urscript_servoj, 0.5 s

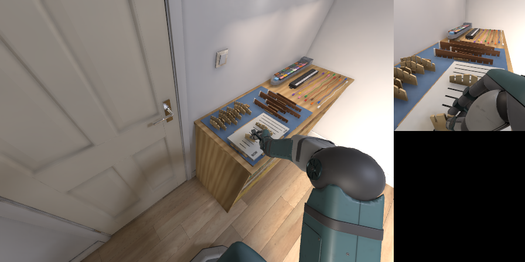R joints -39 45 98 -16 54, 573 466 898, 2 64 -77, 100 -1 1, 0, tips 15 39 124, 21 54 125, 4 54 125. Torso joints 613. Base. Head 52 49. Camera -11 234 1562, 41 52 -75, 78 -62 0
servoj([-0.6848, 0.7911, 1.7069, -0.2784, 0.9376])
rq_move(255)
set_thumb([0.015, 0.039, 0.124])
set_index([0.021, 0.054, 0.125])
set_middle([0.004, 0.054, 0.125])
set_torso([0.613])
set_base([0.000, 0.000, 0.0000])
set_head([0.8997, 0.8487])

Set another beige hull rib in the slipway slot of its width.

servoj([-0.6828, 0.7906, 1.7313, -0.3043, 0.9299])
set_thumb([0.016, 0.046, 0.122])
set_index([0.021, 0.049, 0.123])
set_middle([0.004, 0.050, 0.124])
